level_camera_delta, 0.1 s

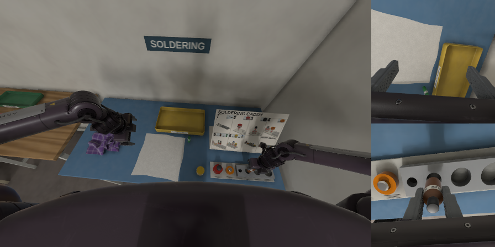R 386 746 166, -1 100 -1, 100 1 -8, 28. L -259 534 295, 0 94 34, 0 -34 94, 110. Base. Head 0 57. Camera 841, 0 84 54, 100 0 0

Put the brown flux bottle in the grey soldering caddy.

R501510499500500500472 L500500499500500500500 B500500500
